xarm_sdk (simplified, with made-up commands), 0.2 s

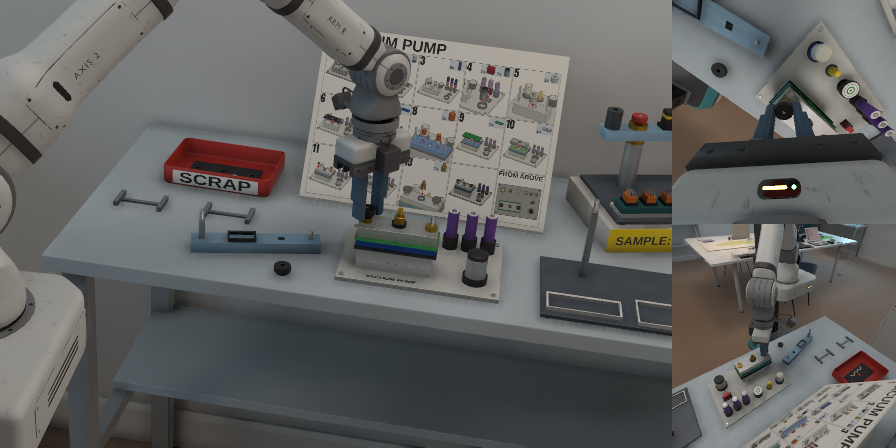R 454 -473 102, 0 -1 -100, 68 -73 1, 25. Base. Camera -1063 -479 863, 89 3 -46, 7 -99 7
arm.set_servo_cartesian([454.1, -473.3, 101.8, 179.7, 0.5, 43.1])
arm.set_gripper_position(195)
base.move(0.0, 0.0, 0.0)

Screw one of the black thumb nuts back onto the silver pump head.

arm.set_servo_cartesian([454.5, -471.6, 100.7, 179.7, -0.2, 12.6])
arm.set_gripper_position(120)
